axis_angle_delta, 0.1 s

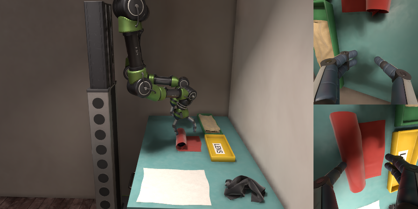R 368 13 877, 26 -1 -97, 97 0 26, 90, tips 0 -55 146, 12 53 147, -12 53 147. L 344 222 895, 24 0 -97, -97 0 -24, 39, tips 0 29 145, 12 -27 147, -12 -28 147. Base. Camera 266 -1498 1491, -5 96 -28, 100 5 -1

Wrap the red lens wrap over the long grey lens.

right position: 1.0 -0.1 0.3; rotation: -0.71 -0.53 -0.46 0.1; gripper: 9.0; thumb: 0.0 0.1 0.0; index: 0.0 0.0 0.0; middle: 0.0 0.0 0.0
left position: 0.0 0.0 0.0; gripper: 3.9; thumb: 0.0 0.0 0.0; index: 0.0 0.0 0.0; middle: 0.0 0.0 0.0
base: 0.0 0.0 0.0
